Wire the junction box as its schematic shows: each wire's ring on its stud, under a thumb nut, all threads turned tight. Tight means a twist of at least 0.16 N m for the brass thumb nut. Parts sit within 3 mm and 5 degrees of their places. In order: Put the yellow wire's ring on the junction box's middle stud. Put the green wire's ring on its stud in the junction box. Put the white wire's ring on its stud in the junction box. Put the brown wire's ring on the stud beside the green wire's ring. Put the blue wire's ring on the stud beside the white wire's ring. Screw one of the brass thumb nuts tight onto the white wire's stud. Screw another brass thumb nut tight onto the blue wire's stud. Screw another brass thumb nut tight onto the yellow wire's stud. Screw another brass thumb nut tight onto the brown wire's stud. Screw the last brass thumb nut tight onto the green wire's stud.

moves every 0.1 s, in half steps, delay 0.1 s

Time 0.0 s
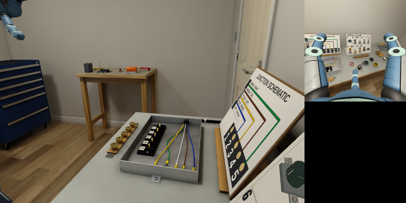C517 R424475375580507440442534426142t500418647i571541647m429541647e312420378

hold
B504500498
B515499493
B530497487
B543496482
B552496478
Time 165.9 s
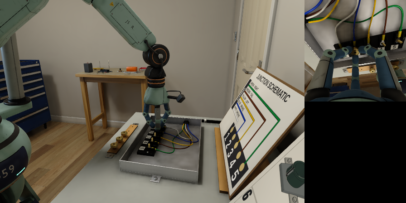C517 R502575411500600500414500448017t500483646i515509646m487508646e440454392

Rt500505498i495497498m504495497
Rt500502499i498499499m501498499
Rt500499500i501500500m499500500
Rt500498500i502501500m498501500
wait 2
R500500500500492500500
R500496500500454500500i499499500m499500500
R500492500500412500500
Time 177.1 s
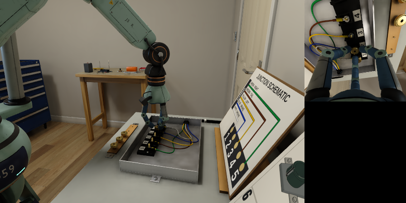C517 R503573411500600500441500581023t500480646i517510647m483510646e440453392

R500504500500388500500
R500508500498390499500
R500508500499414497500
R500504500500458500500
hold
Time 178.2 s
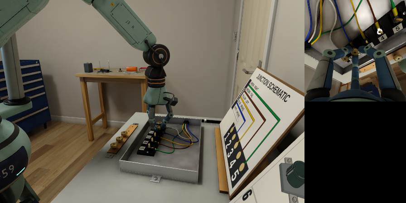C517 R503575411499600500400499492019t500482647i515509647m485509647e441454392

Rt500508496i489493494m510494495
R500500500500508500500t500510495i486492492m512493493
R500500500500546500500i487492493
R500500500500586500500t500508496i489493494m509494495
R500500500500608500500t500507497i491494495m507495496
R500500500500610500500i489493494m508494495
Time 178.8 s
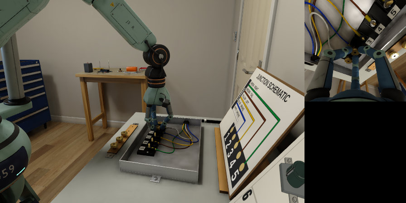C517 R503575411499600500406500535017t500483646i514508647m487508646e441454392

R500500500500610500500t500509496i488493494m509493495
R498500499500610500500t500508497i490494495m508493496
R498500499500612500500t500507497i492495496m505494497
R498500499500612500500i492494496m507494496
R498500499502612501500t500508496i491493495m509494495
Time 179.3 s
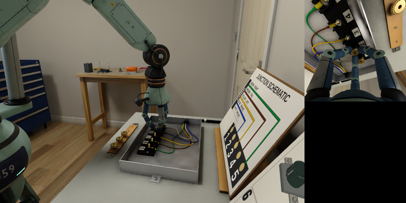C517 R503575411500600500482500598017t500483646i513509646m486508646e440454392

R498500499502610501500t500509496i489493494m511493494
R498500499500610500500t500510496i489492494m512493494
R498500499500612500500
R497500501502612501500
R497500501502612501500
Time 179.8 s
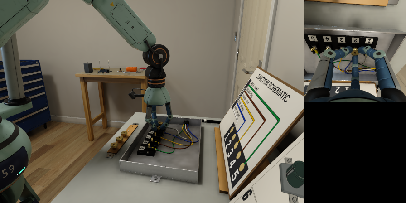C517 R503575411500600500576500566017t500483646i513509646m486508646e440454392

R497500501499612502500
R497500501499610502500
R497500501502612501500
R497500501502612501500m511491493
R497500501500612500500
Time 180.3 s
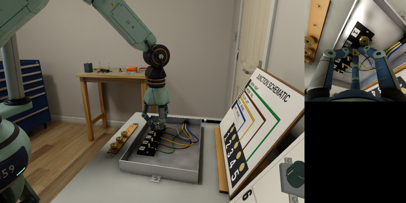C517 R503575411500600500595500468017t500484646i514509647m486509646e440454392

R499500502500612500500
R498500504500612500500
R499500502500610500500
R499500502500612500500
R499500502502612501500
